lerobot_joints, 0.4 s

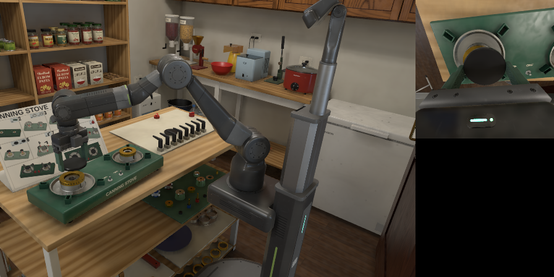R joints -58 54 47 0 80 51, 471 525 151, 0 -1 -100, 11 -99 1, 86. Torso joints 505. Base. Camera -493 1019 732, 55 -72 -42, -78 -63 7
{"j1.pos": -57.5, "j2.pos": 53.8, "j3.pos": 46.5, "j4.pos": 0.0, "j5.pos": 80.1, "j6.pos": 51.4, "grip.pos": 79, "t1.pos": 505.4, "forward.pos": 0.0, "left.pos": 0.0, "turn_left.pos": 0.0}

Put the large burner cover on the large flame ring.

{"j1.pos": -58.6, "j2.pos": 56.0, "j3.pos": 45.6, "j4.pos": 0.1, "j5.pos": 78.5, "j6.pos": 52.5, "grip.pos": 69, "t1.pos": 505.6, "forward.pos": 0.0, "left.pos": 0.0, "turn_left.pos": 0.0}
